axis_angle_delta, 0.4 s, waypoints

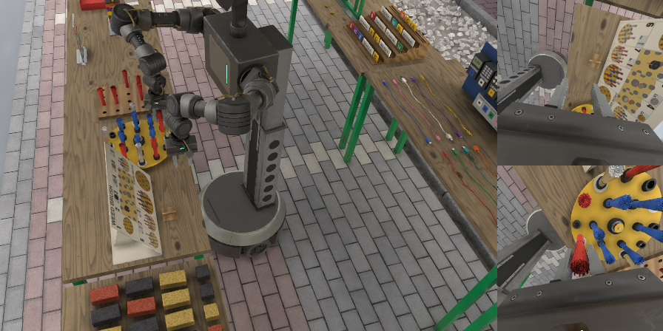R 398 -57 1029, -1 -1 -100, 91 -42 0, 26. L 420 320 1123, 0 0 -100, 98 -19 0, 42. Base. Camera 703 1362 2343, -31 -58 -75, -90 43 4

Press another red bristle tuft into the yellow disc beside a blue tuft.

right position: -0.1 1.9 -6.6; rotation: 0.75 -0.66 -0.01 0.4; gripper: 1.3
left position: 0.0 -0.1 0.0
